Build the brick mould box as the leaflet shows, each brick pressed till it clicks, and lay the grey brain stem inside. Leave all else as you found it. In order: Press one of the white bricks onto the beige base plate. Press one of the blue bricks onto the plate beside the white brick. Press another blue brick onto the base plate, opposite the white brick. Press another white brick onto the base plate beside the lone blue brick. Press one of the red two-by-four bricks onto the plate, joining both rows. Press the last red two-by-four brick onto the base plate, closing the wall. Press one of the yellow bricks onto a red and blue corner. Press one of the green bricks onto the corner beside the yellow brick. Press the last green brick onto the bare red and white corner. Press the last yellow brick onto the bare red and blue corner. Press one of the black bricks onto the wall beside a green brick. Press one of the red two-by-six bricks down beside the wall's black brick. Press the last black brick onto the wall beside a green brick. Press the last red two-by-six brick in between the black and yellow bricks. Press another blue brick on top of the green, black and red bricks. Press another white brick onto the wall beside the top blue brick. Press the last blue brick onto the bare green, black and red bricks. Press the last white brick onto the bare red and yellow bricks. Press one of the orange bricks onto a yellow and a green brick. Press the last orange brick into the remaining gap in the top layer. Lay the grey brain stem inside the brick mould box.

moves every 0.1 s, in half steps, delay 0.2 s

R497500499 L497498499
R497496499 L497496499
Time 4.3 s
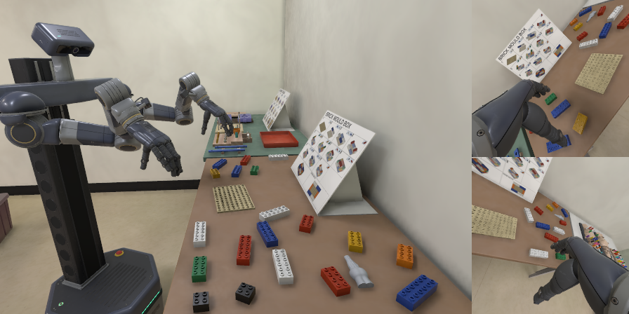C519 R444570430500600500594500466096t515488623i521606624m504606625r487607622l472604602e397562494 L476570529500600500406500534096t515512623i521394624m504394625r487393622l472396602e430561600

R497488499e501488497 L497486499e501488497
R497476499e500476500 L497476499e500476500
R496466499e500466500 L496464499e500466500
R496456499e501460497 L496456499e501460497
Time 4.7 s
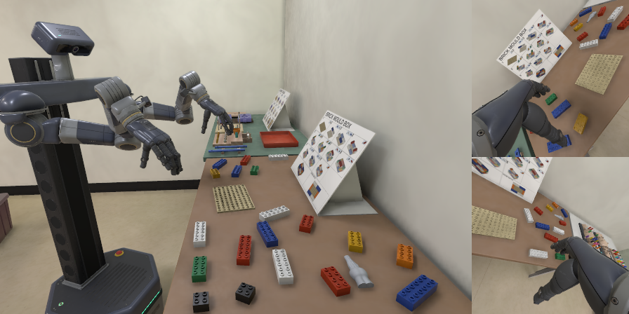C519 R444567430500600500594500466096t515488623i521606624m504606625r487607622l472604602e397560494 L476567529500600500406500534096t515512623i521394624m504394625r487393622l472396602e430558600

R497448499e503454495 L497448499e503454495
R497446499e503452497 L497446499e503452495
R497454499e501456497 L497452499e501456497
R497458499e500458500 L497458499e500458500
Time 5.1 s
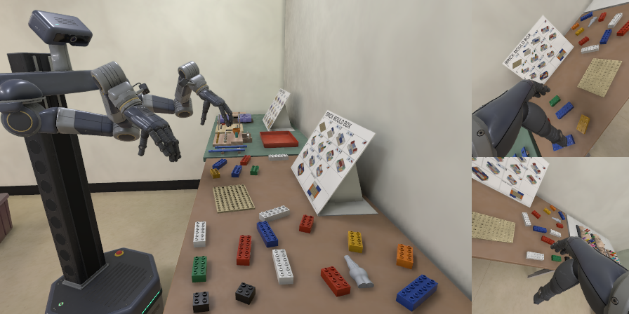C519 R444555430500600500594500466096t515488623i521606624m504606625r487607622l472604602e398550494 L476555529500600500406500534096t515512623i521394624m504394625r487393622l472396602e430548600

R497460499e500458500 L497458499e500458500
R497458499e499460498 L497456499e501458497
R497456499e501458497 L497456499e501458497
R497460499e499460498 L497460499e499462498
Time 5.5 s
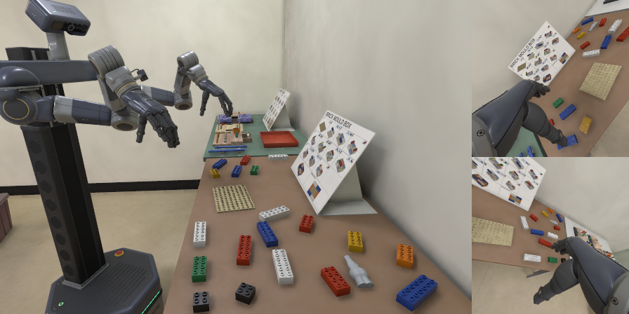C519 R444547430500600500594500466096t515488623i521606624m504606625r487607622l472604602e398540494 L476547529500600500406500534096t515512623i521394624m504394625r487393622l472396602e430539600

R497458499e499458498 L497456499e501458497
R497454499e501456497 L497452499e501454497
R496454499e501456497 L496454499e502456499
R496462499e500462500 L496462499e500464500
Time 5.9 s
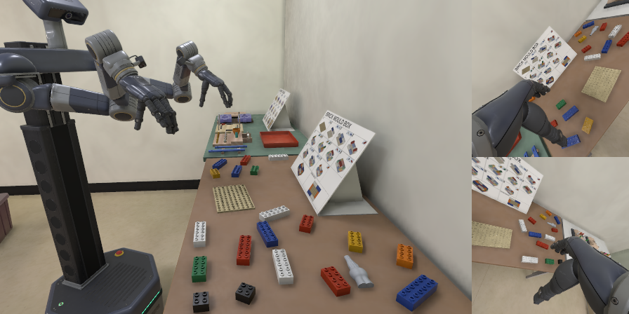C519 R444537430500600500594500466096t515488623i521606624m504606625r487607622l472604602e398531493 L476536529500600500406500534096t515512623i521394624m504394625r487393622l472396602e430529600

R497462499e500464500 L497462499e499464498
R497458499e501460497 L497456499e501458497
R497460499e501462497 L497460499e501460497
R497464499e499464498 L497462499e499464498
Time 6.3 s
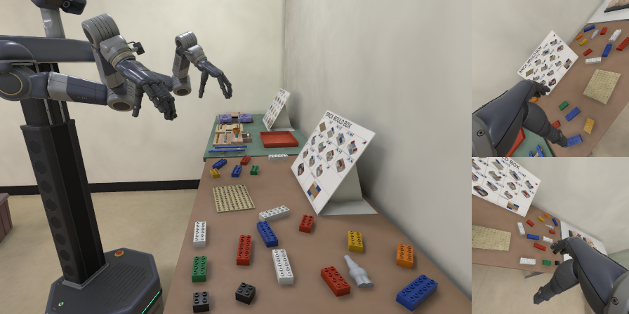C519 R444528430500600500594500466096t515488623i521606624m504606625r487607622l472604602e398522494 L476527529500600500406500534096t515512623i521394624m504394625r487393622l472396602e430521600

R497468499e498464501 L497468499e498466501
R496476499e498472501 L496476499e498472501
R496488499e499488498 L496488499
Re500498500
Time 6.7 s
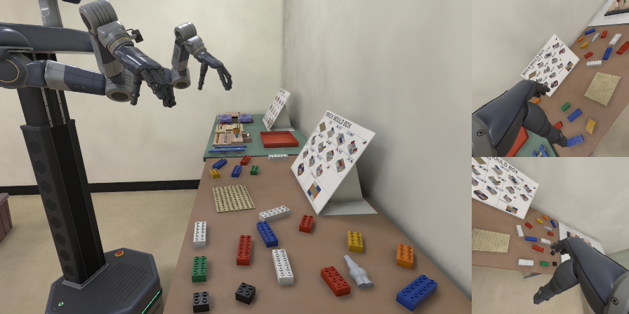C519 R444522430500600500594500466096t515488623i521606624m504606625r487607622l472604602e397515494 L476522529500600500406500534096t515512623i521394624m504394625r487393622l472396602e429513600

hold
hold
hold
hold
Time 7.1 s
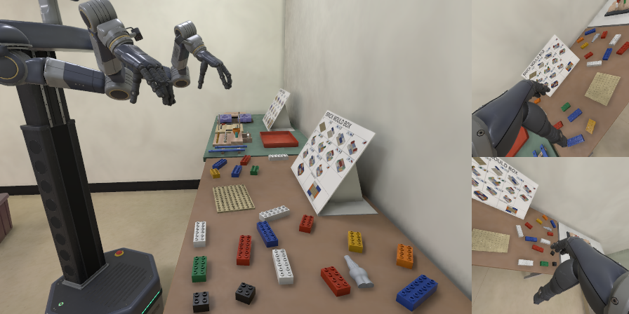C519 R444522430500600500594500466096t515488623i521606624m504606625r487607622l472604602e397515494 L476522529500600500406500534096t515512623i521394624m504394625r487393622l472396602e429513600

hold
Li501500500r500513502l500503502
Li502500500m501500500r500540494l502524507
Lm502500500r502561468l506556494
Li502500500r503552450l507562465
Lr502526453l504539454
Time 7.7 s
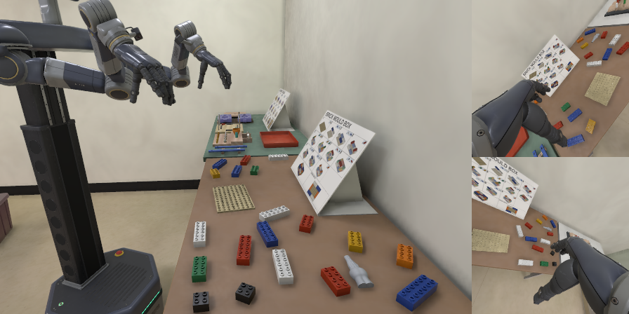C519 R444522430500600500594500466096t515488623i521606624m504606625r487607622l472604602e397514494 L476522529500600500406500534096t515512623i523395624m505394625r487434615l474423609e429513600

Lr501506474l502511463
Ll501500487
Lr500499497l501500498
Lr500500498l501500498
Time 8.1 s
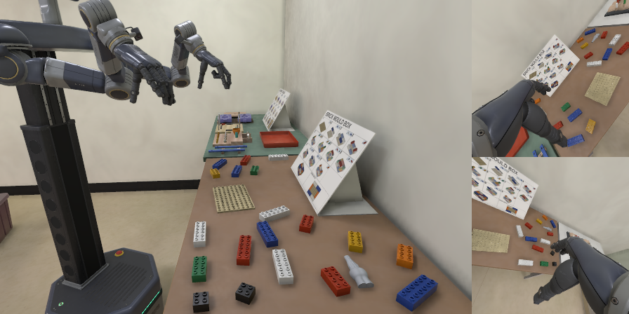C519 R444522430500600500594500466096t515488623i521606624m504606625r487607622l472604602e397514494 L476522529500600500406500534096t515512623i524395624m506394625r490460567l479462562e429513600

Ri501500500r500487501l500497502 Ll500500498
Ri502500500m501500500r500460494l502476507 Lr500500499
Rm502500500r502439468l506444494 Ll500499499
Ri502500500m502500500r503448451l507439465
Rr502474452l505461454
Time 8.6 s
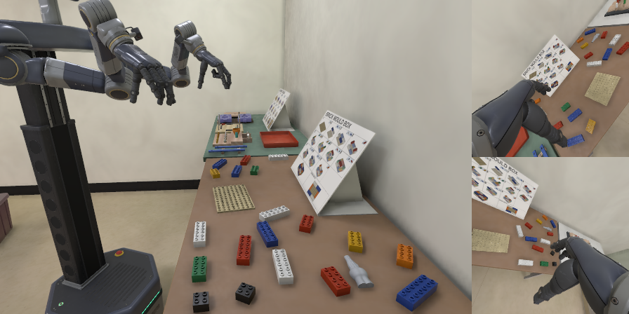C519 R444522430500600500594500466096t515488623i523605624m505606625r488553605l475562606e397514494 L476522529500600500406500534096t515512623i524395624m506394625r490460566l479462560e429513600

Rr501495473l502489464
Rl500500487
Rr500500498l501500497
R497498497r500500499l501500498
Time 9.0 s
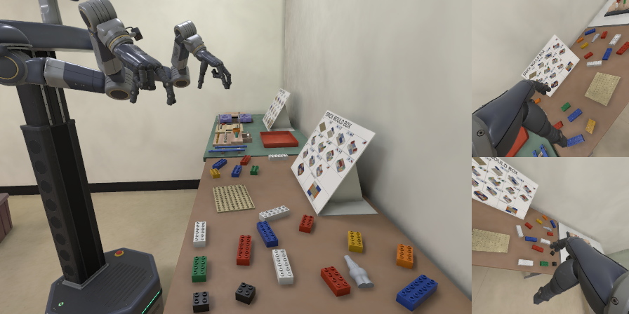C519 R444522430500600500594500466096t515488623i524605624m506606625r490540567l479538562e397514494 L476522529500600500406500534096t515512623i524395624m506394625r490460566l479461560e429513600

R498494494499500496500
R501486489498502494500e504508486
R503476482495504491500e506510479
R505468475492504488500l500501499e506510475
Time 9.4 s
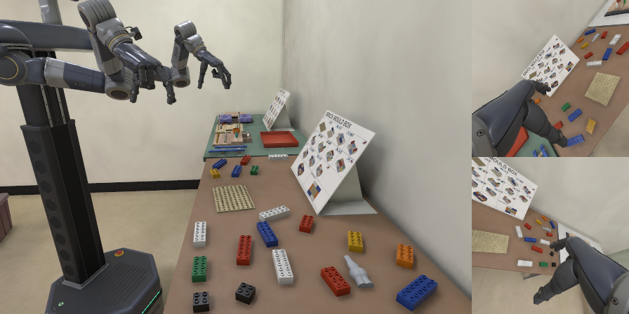C519 R445521429502600499594498466096t515488623i524605624m506606625r490540566l479538561e398515493 L476522529500600500406500534096t515512623i524395624m506394625r490460566l479461560e429513600

R503460472491504484500e508514466
R505452469488504483500e508516461
R505446469486504482500e508520453
R505442471485502480500e506524448
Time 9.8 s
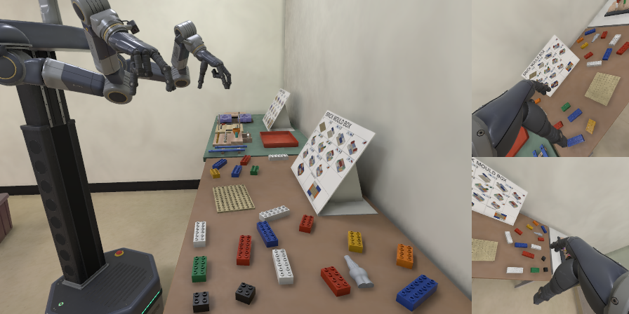C519 R447511422514599490592483464096t515488623i524605624m506606625r490540566l479539560e399518486 L476522529500600500406500534096t515512623i524395624m506394625r490460566l479461560e429513600

R506442475482500478500e503526440
R506440479480498479500e501526439
R506440485480498479500e498526429
R506444492479496482500e493528427
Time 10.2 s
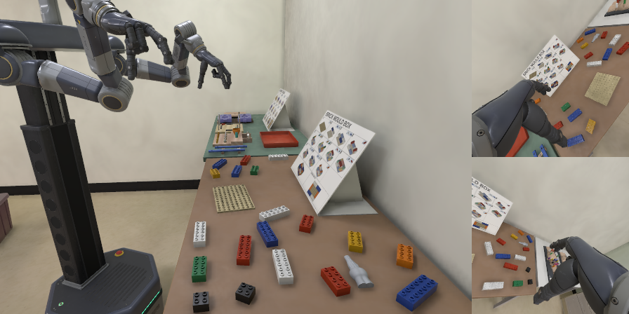C519 R449497417529593477588465467096t515488623i524605624m506606625r490540566l479539560e400523474 L476522529500600500406500534096t515512623i524395624m506394625r490460566l479461560e429513600

R503452497480494483500e488528424
R503458501480494485500e484526419
R504466505481496487500e479524416
R504476507484496489500e473522416
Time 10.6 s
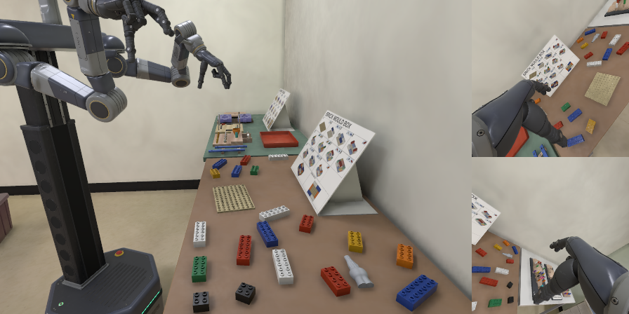C519 R451488416539585465584452476096t515488623i524605624m506606625r490540566l479539560e398529457 L476522529500600500406500534096t515512623i524395624m506394625r490460566l479461560e429513600

R505490509487496492500e464522415
R503504510490496495500e457520415
R503518510493496498500e454516418
R503534510496496501500e449514422
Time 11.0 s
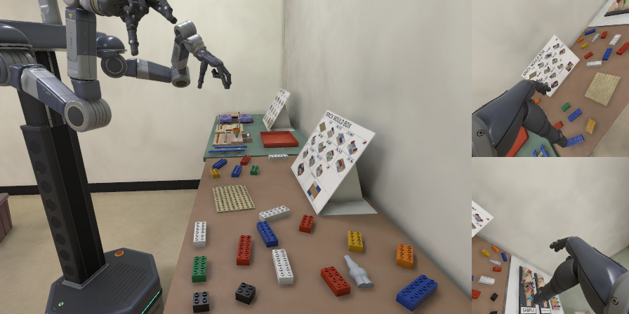C519 R453485417545579457582445484096t515488623i524605624m506606625r490540566l479539560e390533438 L476522529500600500406500534096t515512623i524395624m506394625r490460566l479461560e429513600

R504550511499496504500e442514426
R501568510502494508500e438512432
R497582509508494512500e436512439
R490594508511496515500e434510446
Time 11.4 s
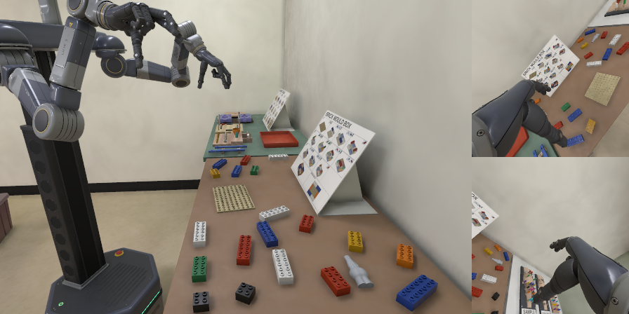C519 R454499420542580458585448487096t515488623i524605624m506606625r490540566l479539560e378536422 L476522529500600500406500534096t515512623i524395624m506394625r490460566l479461560e429513600

R483602506514498518500e434508452
R477608506517500520500e434508459
R471608507520500521500e436506464
R465606507520502521500e440504471
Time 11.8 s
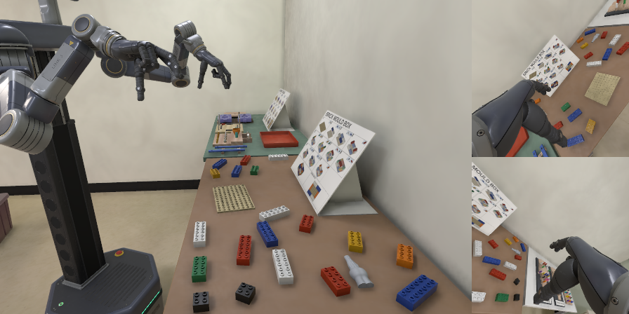C519 R450522422531590468591462482096t515488623i524605624m506606625r490540566l479539560e363538411 L476522529500600500406500534096t515512623i524395624m506394625r490460566l479461560e429513600

R460600507521504520500e444504476
R456594508521504520500e448504481
R455586511521506520500e450502483
R455578511521506518500e456502489
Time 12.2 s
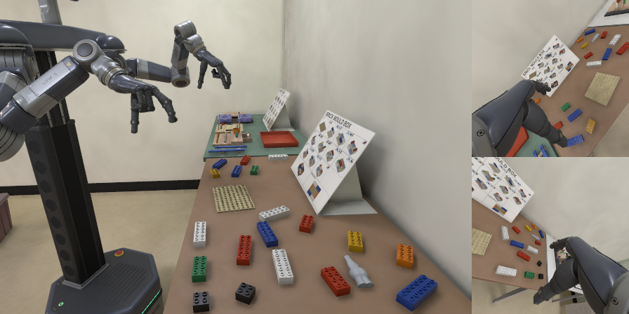C519 R441545424516597482595480475096t515488623i524605624m506606625r490540566l479539560e350539406 L476522529500600500406500534096t515512623i524395624m506394625r490460566l479461560e429513600

R459566511518506515500e461502492
R463556510517506513500e471500495
R467544509514506512500e475500495
R473534509509504510500e482500497
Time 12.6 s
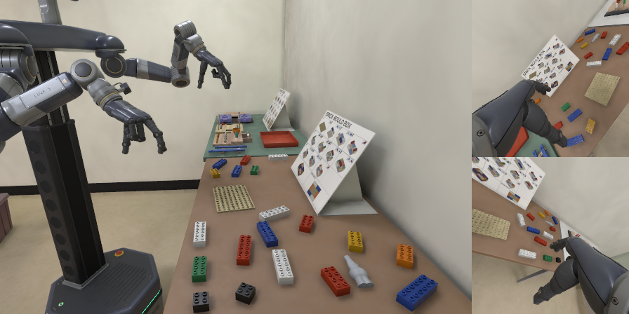C519 R433558426505600494595493469096t515488623i524605624m506606625r490540566l479539560e341540404 L476522529500600500406500534096t515512623i524395624m506394625r490460566l479461560e429513600

R481522506506504506500e489500497
R489512504e496500499
R494502502503500501500
hold
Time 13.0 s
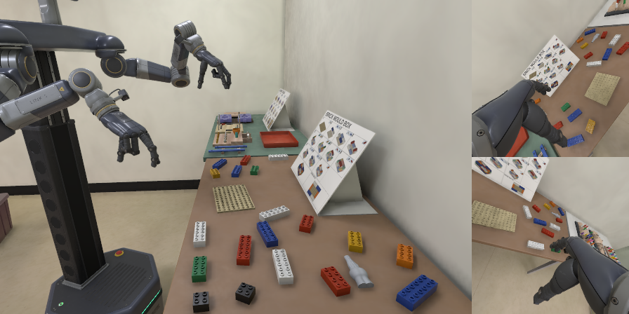C519 R429563428500600500594500466096t515488623i524605624m506606625r490540566l479539560e338540403 L476522529500600500406500534096t515512623i524395624m506394625r490460566l479461560e429513600

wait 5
R496498501
hold
hold
hold
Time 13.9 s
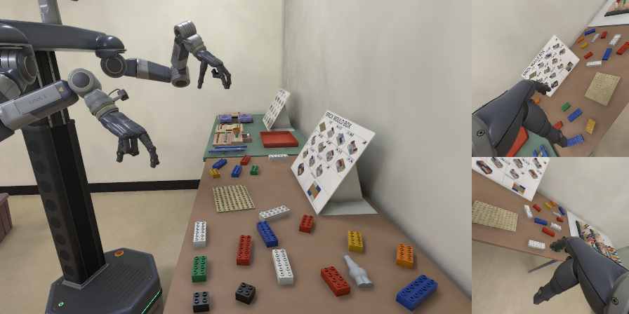C519 R428563428500600500594500466096t515488623i524605624m506606625r490540566l479539560e337540403 L476522529500600500406500534096t515512623i524395624m506394625r490460566l479461560e429513600

E498508
E493531
E488559
E484577
E485574
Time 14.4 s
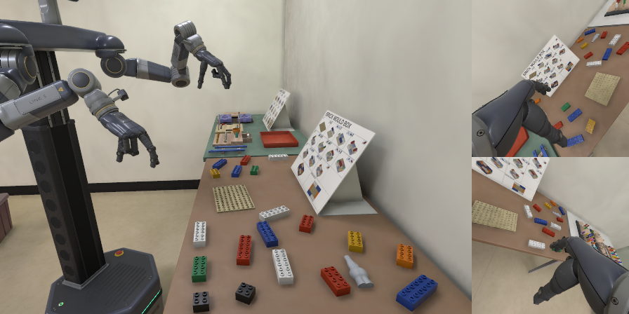C519 R428563428500600500594500466096t515488623i524605624m506606625r490540566l479539560e337540403 L476522529500600500406500534096t515512623i524395624m506394625r490460566l479461560e429513600

E489550
hold
hold
hold
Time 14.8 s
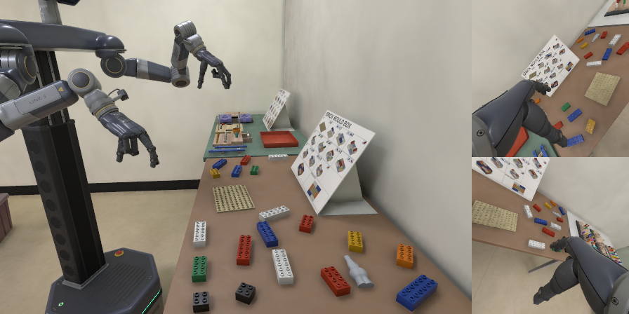C519 R428563428500600500594500466096t515488623i524605624m506606625r490540566l479539560e337540403 L476522529500600500406500534096t515512623i524395624m506394625r490460566l479461560e429513600

hold
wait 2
R512512497500496500500t500504501i500493501m500496500
R529530492500492500500t500512501i500485501m500488500
R551550487500486500500t500511501i500486501m500488500
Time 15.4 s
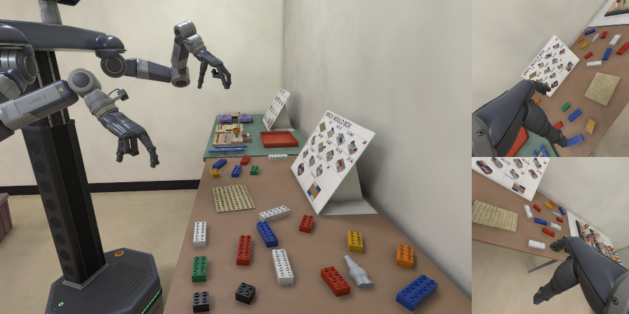C519 R429564428500600500595500467096t515488623i524604625m506606625r490540566l479539560e338540404 L476522529500600500406500534096t515512623i524395624m506394625r490460566l479461560e429513600

R568566482499480498500t500513500i500489500m500488500
R576574479499478498500t500512500i500496500m500488500e538500508
R575574477499478498500t500506500i500496500m500490500
R575572477499478498500t500506500i500496500m500495500
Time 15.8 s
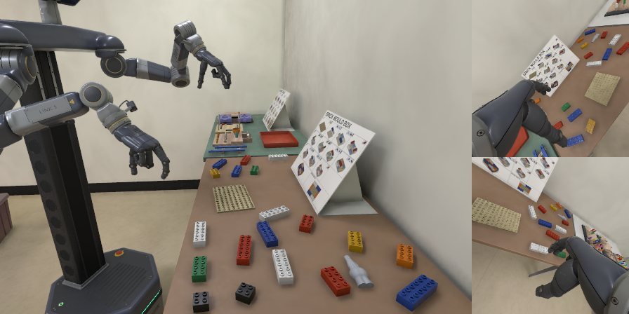C519 R441576425500600500598501478073t515502624i524589626m506592625r490540566l479539560e344541406 L476522529500600500406500534096t515512623i524395624m506394625r490460566l479461560e429513600

R574570480499478498500m500497500
R569566480499480498500t500504500i500499500
R564562482499482498500t500511500i500497500m500494499r500500498l500500498
R558556484499484498500t500503500i500499500m500498500r500500499l500500499
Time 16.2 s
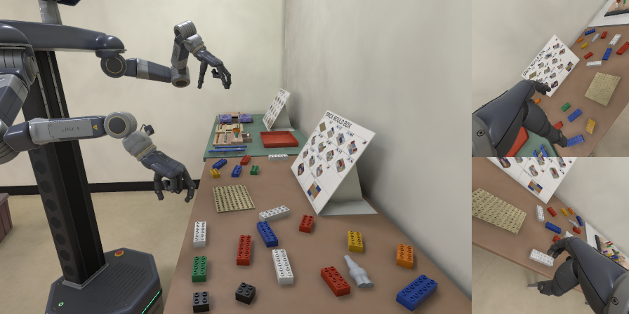C519 R459594419499600500600501497059t515510624i524584626m506584625r490540566l479539560e356540409 L476522529500600500406500534096t515512623i524395624m506394625r490460566l479461560e429513600

R550550485498484496500t500498500m500501500r500500501
R535536490498490496500r500500501l500500501
R519520494499494498500r500500501
R508506499
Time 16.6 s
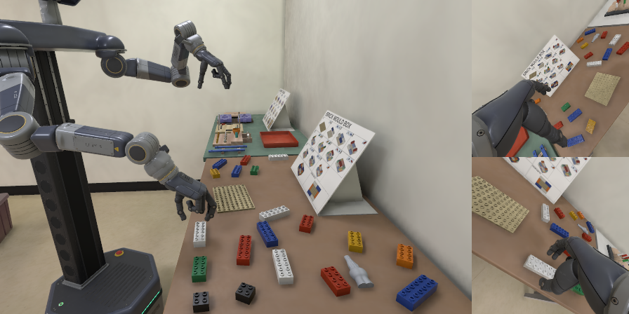C519 R470605416499600500600501507057t515512624i524583626m506583625r490540566l479539559e368540416 L476522529500600500406500534096t515512623i524395624m506394625r490460566l479461560e429513600

hold
hold
hold
R493510499t500505500i500496500m500496500
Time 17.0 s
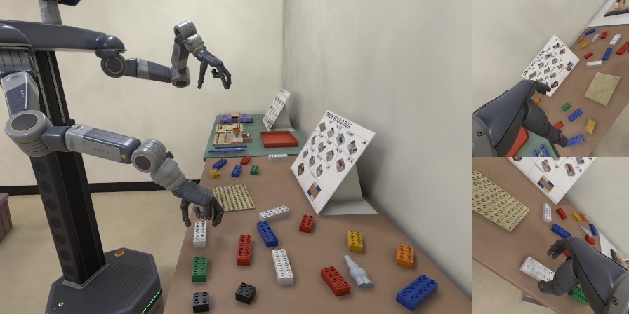C519 R472606416500600500600500509058t515510624i524583626m506583625r490540566l478539560e370539417 L476522529500600500406500534096t515512623i524395624m506394625r490460566l479461560e429513600

R490520498i500495500m500495500
R491526499t500505500
R494526502t500504500i500495500m500495500
R496520502t500504500i500495500m500495500
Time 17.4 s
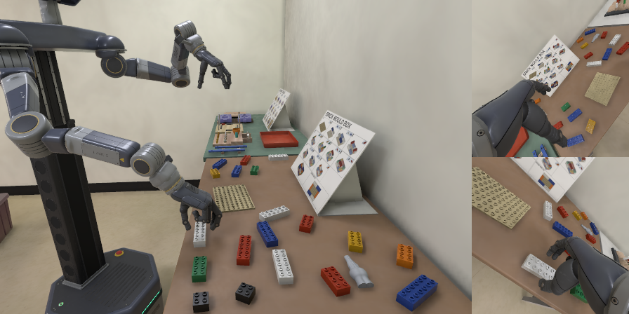C519 R471611416500600500600500509049t515515624i524579626m506579625r490540566l478539560e369541418 L476522529500600500406500534096t515512623i524395624m506394625r490460566l479461560e429513600

R498512501t500504500i500494500m500495500
Rt500504500i500494500m500495500
Rt500504500i500494500m500495500
Rt500504500i500494500m500495500
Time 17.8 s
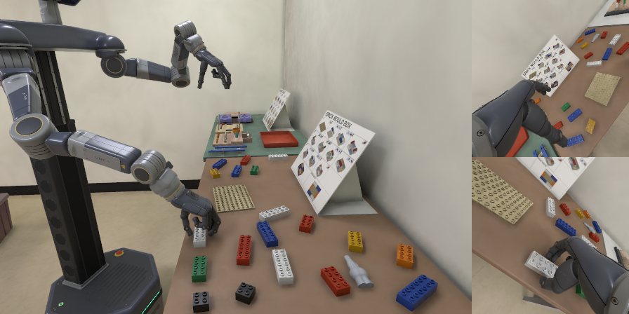C519 R471614416500600500600500509039t515519624i524572626m506573625r490540566l478539560e370542420 L476522529500600500406500534096t515512623i524395624m506394625r490460566l479461560e429513600

Rt500504500i500494500m500495500
Rt500504500i500494500m500495500
Rt499500500i500498500m500495500
Rm500498500
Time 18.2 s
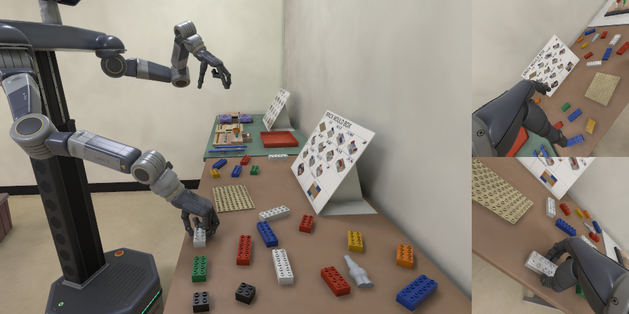C519 R471613415500600500600500509030t515522625i524566626m506567625r490540566l478539560e370542420 L476522529500600500406500534096t515512623i524395624m506394625r490460566l479461560e429513600

Rt501514497i499492498m500495498r500500499l501500499
Rt503528492i498486496m500490496r500500497l501500497
R496490502t504538486i497482493m500485493e501492493
R495478504500502500500t504536486i497482493r500500497
R489462515500504500500i497480493m499483493r500500497l501500498
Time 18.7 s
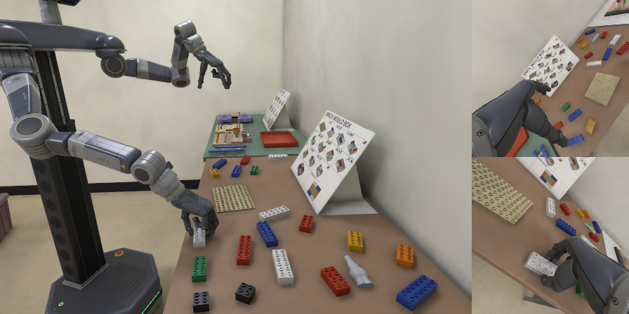C519 R470613416500600500600500509026t515524624i524565626m506565625r490540564l479539557e370541419 L476522529500600500406500534096t515512623i524395624m506394625r490460566l479461560e429513600

R479452533500508500500l501500498
R467458551500514500500r500500497l500500498
R457470568500518500500r500500497l500500498
R449480580502520499500
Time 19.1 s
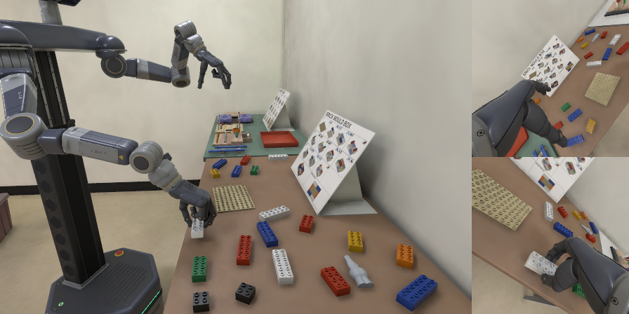C519 R467604422500600499600500502026t515525624i523565626m506565625r490540561l479539555e363541414 L476522529500600500406500534096t515512623i524395624m506394625r490460566l479461560e429513600

R446486588502522499500m499483492r500501497l500501498
R445490592501524502500e478534520
R444492595501526502500e486534528
R443494596500526500500r500501499l500501499e489538535
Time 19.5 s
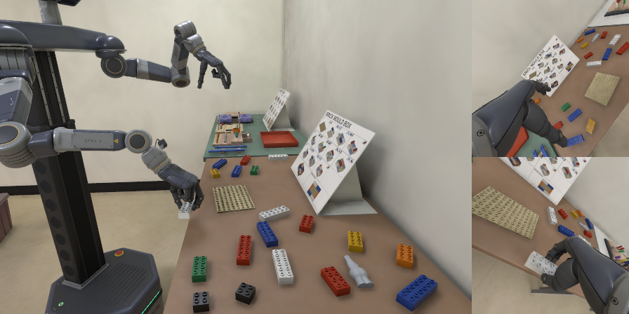C519 R455601441500600500599500486026t515525624i523565626m506565625r490540558l479540553e355549416 L476522529500600500406500534096t515512623i524395624m506394625r490460566l479461560e429513600

R441494596500526500500e494538542
R441494596500526500500e501534545
R443496596500526500500r499501499l500501499e509530548
R442496594501526502500e515526552
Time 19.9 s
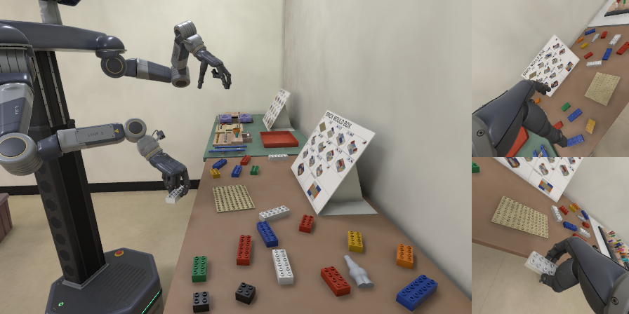C519 R444600459500600500595500469026t515525624i523565626m506565625r490541557l478541552e353557425 L476522529500600500406500534096t515512623i524395624m506394625r490460566l479461560e430513600

R444496589501524502500e520522552
R457498568500518500500e520514542
R471498545500512500500
R485498521
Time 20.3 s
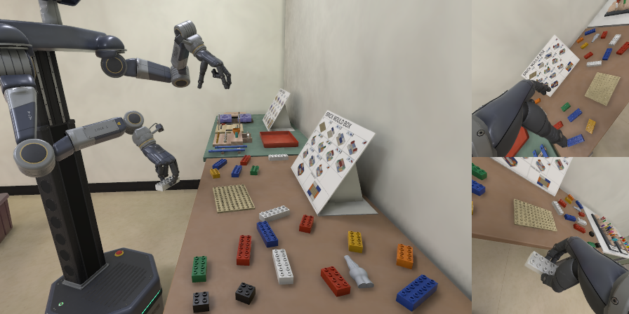C519 R432599480500600500587499451026t515525624i523565626m506565625r490542556l478542551e356562435 L476522529500600500406500534096t515512623i524395624m506394625r490460566l479461560e430513600

hold
R497500499
hold
hold
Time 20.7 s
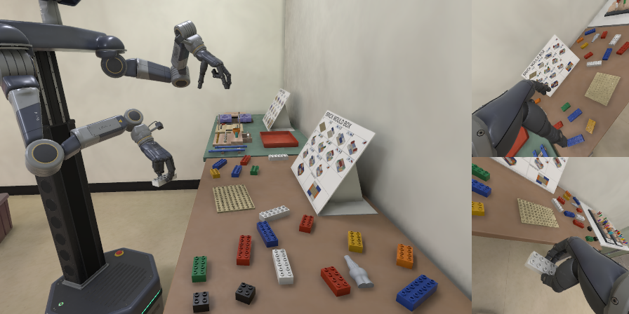C519 R430599483500600500586500449026t515525624i523565626m506565625r490542556l478542551e357562437 L476522529500600500406500534096t515512623i524395624m506394625r490460566l479461560e430513600

B503497504
B508491510
B513483518
B518477525
B524471531
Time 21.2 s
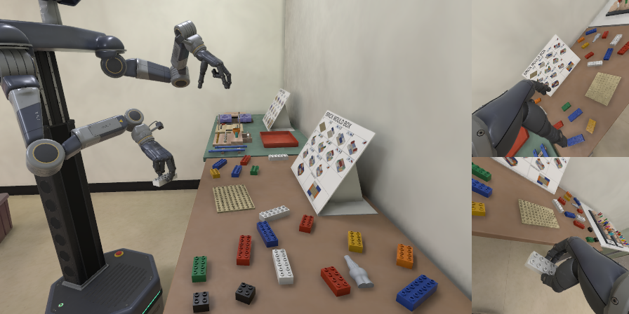C519 R433599482500600499587500451026t515525624i523565626m506565625r490542556l478542551e361562433 L477522530500600499405500531096t515512623i524395624m506394625r490460566l479461560e429513598

B529466537
B533461543
B537458548
B540455552
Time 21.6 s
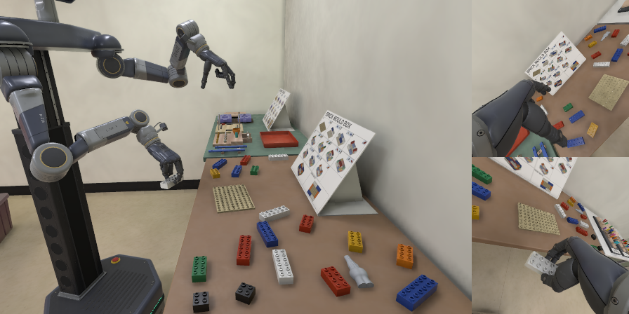C519 R443599476500600500592500461026t515525624i523565626m506565625r490542556l478542551e378562420 L483522528500600500402500520096t515512623i524395624m506394625r490460566l479461560e427513591

B543452555
B544449557
B545448558
B546448559
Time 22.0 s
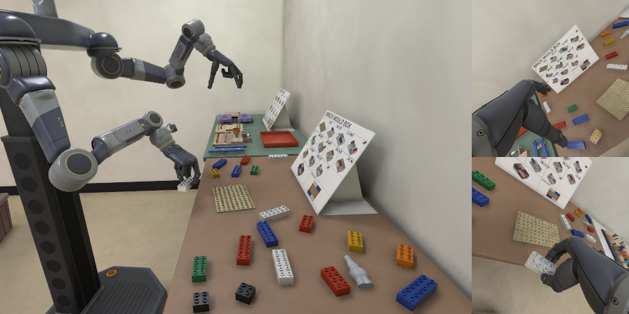C519 R458599471500600500597500475026t515525624i523565626m506565625r490542556l478542551e405562404 L490522528500600499400500506096t515512623i524395624m506394625r490460566l479461560e425513581

B546449559
B544450557
B542452554
B540455551
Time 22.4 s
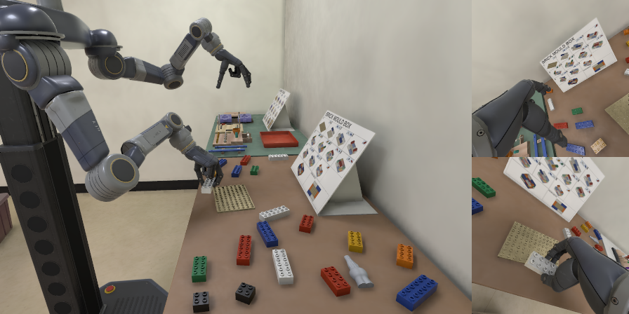C519 R480599467500600500600500495026t515525624i523565626m506565625r490542556l478542551e437562392 L500522529500600500401500486096t515512623i524395624m506394625r490460566l479461560e425513570

B536458547
B532462542
B528467537
B523473531
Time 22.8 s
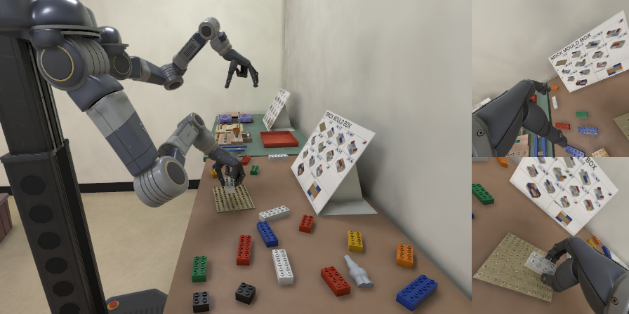C519 R496599466500600500600500509026t515525624i523565626m506565625r490542556l478542551e465562386 L507522531500600500404500472096t515512623i524395624m506394625r490460566l479461560e426513561

B518479524
B512485517
B507491510
hold
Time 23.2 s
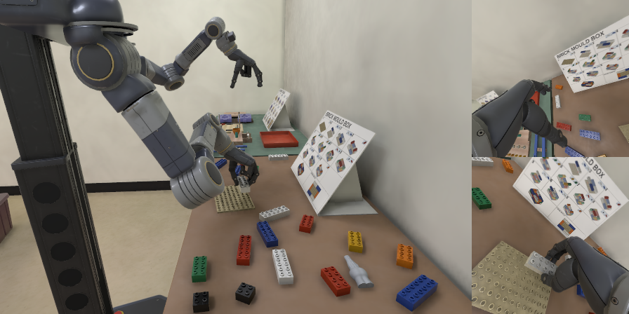C519 R504599468500600500599500517026t515525624i523565626m506565625r490542556l478542551e479562385 L510522532500600500406500465096t515512623i524395624m506394625r490460566l479461560e428513556

hold
hold
hold
hold
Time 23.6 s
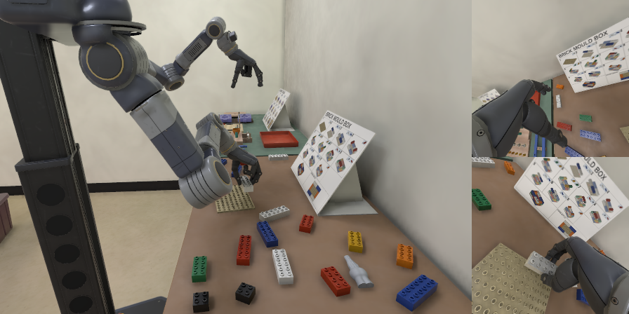C519 R505599468500600500598500518026t515525624i523565626m506565625r490542556l478542551e480562385 L509521533500600500407500464096t515512623i524395624m506394625r490460566l479461560e428513556

hold
hold
hold
hold
